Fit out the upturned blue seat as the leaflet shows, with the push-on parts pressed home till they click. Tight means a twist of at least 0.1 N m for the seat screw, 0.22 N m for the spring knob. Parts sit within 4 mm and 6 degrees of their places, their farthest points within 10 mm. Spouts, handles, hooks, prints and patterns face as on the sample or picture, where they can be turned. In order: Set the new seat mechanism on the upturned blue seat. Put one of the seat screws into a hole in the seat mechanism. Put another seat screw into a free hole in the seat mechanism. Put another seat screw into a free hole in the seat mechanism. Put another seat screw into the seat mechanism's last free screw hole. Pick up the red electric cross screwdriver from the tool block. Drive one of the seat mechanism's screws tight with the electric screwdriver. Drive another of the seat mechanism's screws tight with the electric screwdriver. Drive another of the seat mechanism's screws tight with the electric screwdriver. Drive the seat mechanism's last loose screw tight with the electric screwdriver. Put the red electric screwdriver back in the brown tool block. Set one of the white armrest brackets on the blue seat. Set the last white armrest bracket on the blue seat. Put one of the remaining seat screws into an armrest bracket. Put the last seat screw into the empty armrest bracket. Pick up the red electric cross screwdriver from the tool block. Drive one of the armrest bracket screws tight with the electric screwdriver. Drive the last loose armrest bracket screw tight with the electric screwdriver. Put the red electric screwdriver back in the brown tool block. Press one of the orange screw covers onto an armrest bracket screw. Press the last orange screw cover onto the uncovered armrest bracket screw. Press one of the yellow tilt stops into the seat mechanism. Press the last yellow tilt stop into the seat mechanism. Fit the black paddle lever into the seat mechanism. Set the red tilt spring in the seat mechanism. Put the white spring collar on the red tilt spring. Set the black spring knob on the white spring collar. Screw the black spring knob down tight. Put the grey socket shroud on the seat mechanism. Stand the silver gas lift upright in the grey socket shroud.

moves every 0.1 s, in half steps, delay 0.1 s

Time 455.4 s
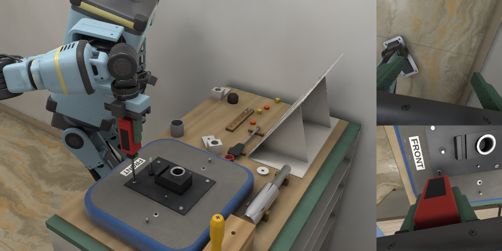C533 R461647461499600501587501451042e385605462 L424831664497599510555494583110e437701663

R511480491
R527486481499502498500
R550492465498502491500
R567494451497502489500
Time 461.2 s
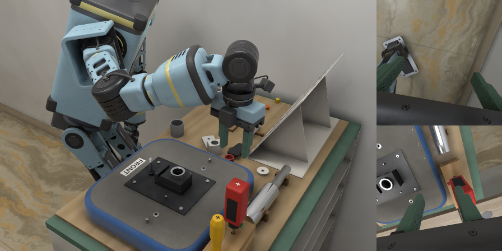C533 R526636431500600499574500433050e458611450 L424831664497599510555494583110e437701663

R495554594502520499500
R495554594502518499500
R497554595500518500500
R497556595500520500500
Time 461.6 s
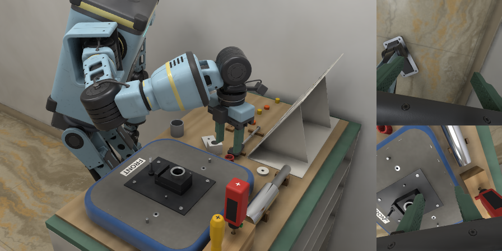C533 R525647452500600500564500423050e451615448 L424831664497599510555494583110e437701663

R497556595502520499500
R495554593502520499500
R495552593502518501500
R497552593500518500500e524506505
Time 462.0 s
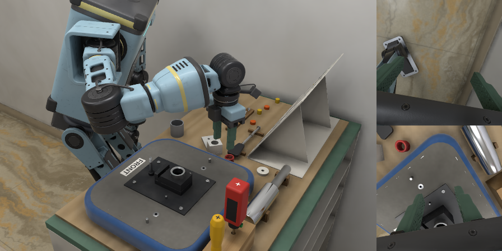C533 R524659472500600500552500415050e452618448 L424831664497599510555494583110e437701663

R497554595501520498500
R495552593501520498500
R495554593502520501500
R497552593502518501500
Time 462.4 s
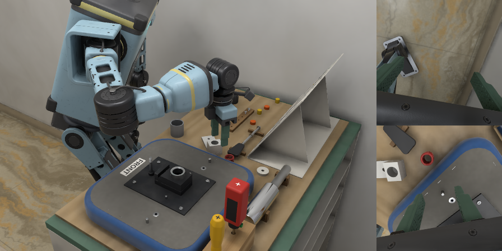C533 R522670492500600499539499408050e458620450 L424831664497599510555494583110e438701664

R497550589502518499500
R495546580501516498500
R496536562500514500500
R498524541500510500500
